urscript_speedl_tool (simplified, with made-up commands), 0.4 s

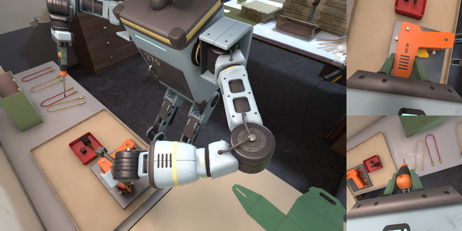R -462 443 755, -19 94 -29, -61 12 78, 32. L -188 645 341, -36 87 35, 70 0 72, 48. Base. Camera 712, 1 71 70, 100 -1 0

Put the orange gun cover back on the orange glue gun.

right: speedl(in_tool([0.000, 0.000, 0.000, 0.00, 0.00, 0.00]), a=5)
right: rq_move(253)
left: speedl(in_tool([-0.013, -0.001, 0.024, 0.00, 0.01, -0.03]), a=5)
left: rq_move(166)
set_base([0.000, 0.000, 0.000])
